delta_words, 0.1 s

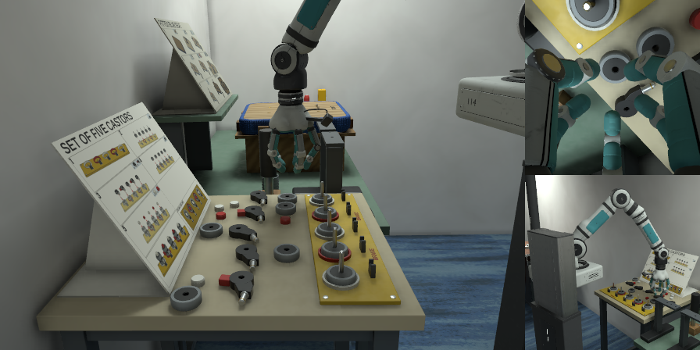R 64 297 990, 1 100 0, -100 1 3, 46, tips 0 -32 147, 29 -10 146, 18 25 146, -18 25 146, -29 -10 146. Base. Camera 399, -1 31 95, 100 4 0

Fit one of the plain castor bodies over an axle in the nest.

R left 34 down 7 away 13 cw 15 open 20t500491500i510497500m506508500r494509500l491497500 B500500500
